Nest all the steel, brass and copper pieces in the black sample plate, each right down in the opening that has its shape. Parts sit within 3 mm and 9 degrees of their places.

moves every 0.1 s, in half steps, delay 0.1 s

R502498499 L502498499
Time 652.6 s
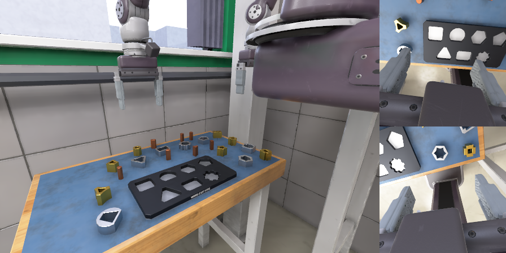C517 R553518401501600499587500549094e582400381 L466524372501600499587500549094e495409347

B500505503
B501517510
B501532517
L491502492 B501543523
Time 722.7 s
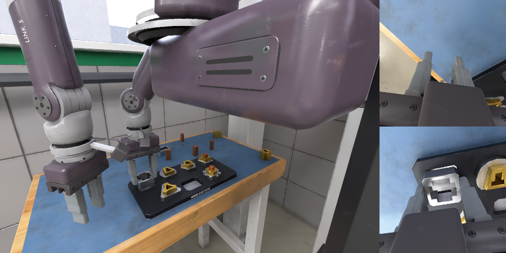C517 R466577361502600498583499556049e509464363 L448570323501600500526499597033e450443323

R502508499
R502508499
R502508499
R502506499
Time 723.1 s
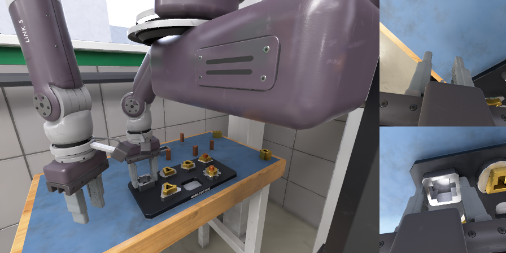C517 R466579361502600499582499557049e509467363 L448570323501600500526499597033e450443323

R502502499
hold
hold
R502498499500500500513
hold
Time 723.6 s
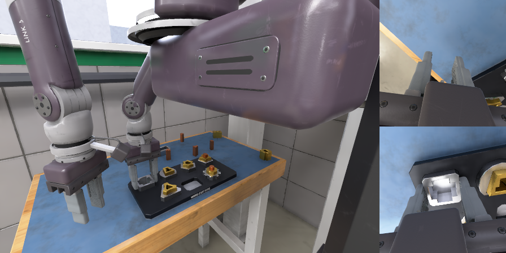C517 R466580361502600499582499557049e509468363 L448570323501600500526499597033e450443323

hold
hold
R504492501
R504472505
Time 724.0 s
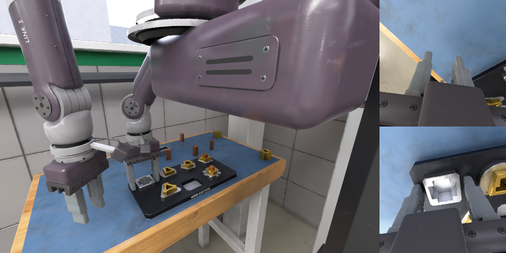C517 R466580361502600499582499557062e508468363 L448570323501600500526499597033e450443323

R508456516 L504494505
R514454550501504502500 L511484522501506502500
R521462571500506500500 L514480531501510502500
R516480548 L509486522500508500500
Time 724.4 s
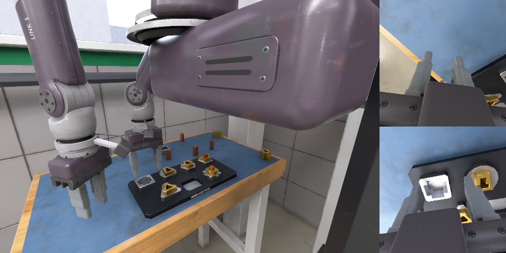C517 R468572368501600499584500555062e510460367 L449569326500600501529499596033e452442325

Le508498499
R506498519502504499471 L508498516502508499500
R517496560502508499500 L522494554502520499500
R527496596500512500500 L535492587500530500500
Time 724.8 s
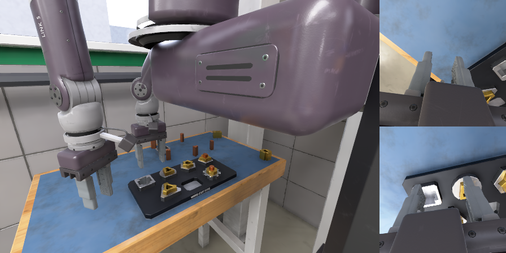C517 R470570375501600499585499553045e511457371 L451567331501600501535499594033e454440328

R532498610501514502500 L540496603498534501500
R529498608503514501500 L541498605499532503500
R528498604502514499500 L541500600499528503500
R529498602502512499500 L538500597499524504500
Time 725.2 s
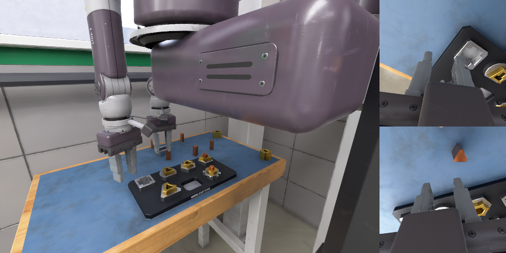C517 R476570398501600498590500544033e514456384 L458567353500600499556501583033e464440344

R530498604502512499500 L541500598499518504500
R529500606502512499500 L542500602499514503500
R527500607503512501500 L541500605500512500500
R529500606503510501500 L541500605503508497500
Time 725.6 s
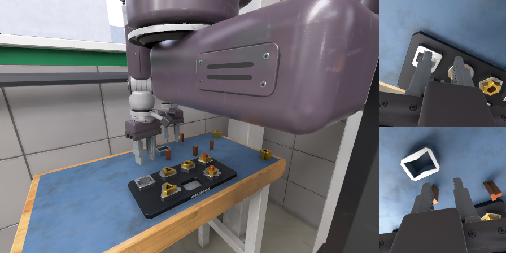C517 R481570421501600498593500536033e518458398 L466567374497600497566504575033e476443355

R530498604502510499500 L541498605506504494500
R527498603502508499500 L540500603
R527500601502508499500 L538506597503500495500
R524502587503506501500 L533512582
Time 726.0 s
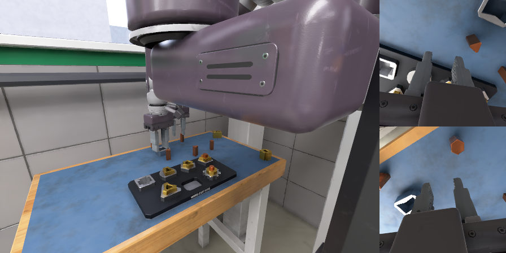C517 R487570443500600498596500529033e523463410 L474567397499600499568502573033e482447365

R517504560 L522516554501496497500
R509502533 L511514526
L504506507
R500496500502502499500
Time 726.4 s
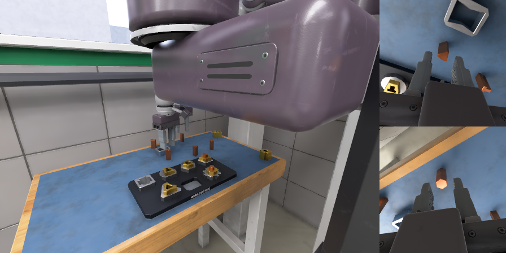C517 R490571455500600498596501527033e527468417 L477571407500600499567501574033e485453372

L499500498
hold
hold
hold
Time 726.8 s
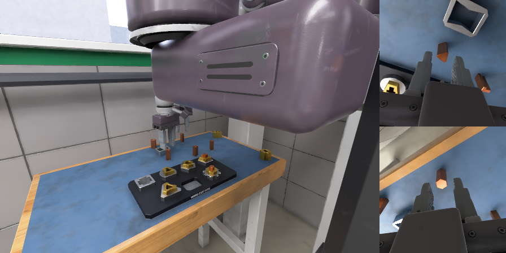C517 R490571455500600499596500526033e527468417 L477571407500600499567500574033e485454372

hold
R499498496 L499498496
hold
hold
hold
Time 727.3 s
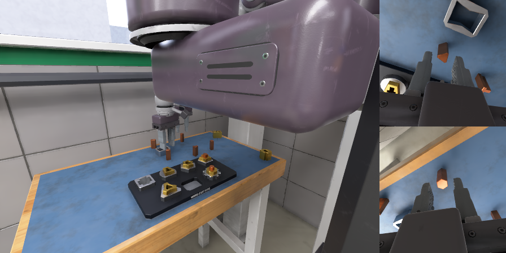C517 R489571455500600499596500526033e527469417 L477571407500600499567500574033e485454372

L501510497
L501520497501502502500
L499522498
L499516498
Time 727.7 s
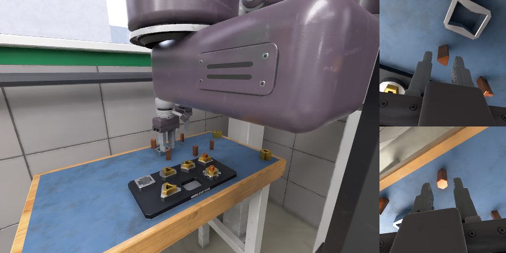C517 R489571455500600499596500526033e527469417 L477574407500600499567501574033e485456372

L501508497
L501502497
hold
L500498500502500499492
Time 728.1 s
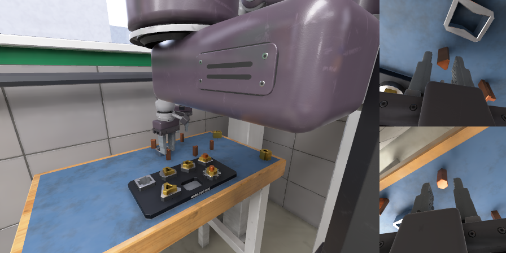C517 R489571455500600499596500526033e527469417 L477576407500600499568501574033e485458373

hold
hold
hold
L501498497500500500475
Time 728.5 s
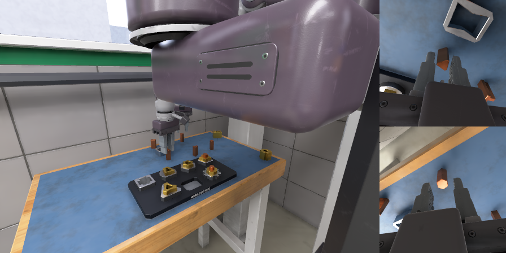C517 R489571455500600499596500526033e527469417 L477576407500600500568500574025e485458372

hold
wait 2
L501496497
L500478494500498500500
L502458487500496500500
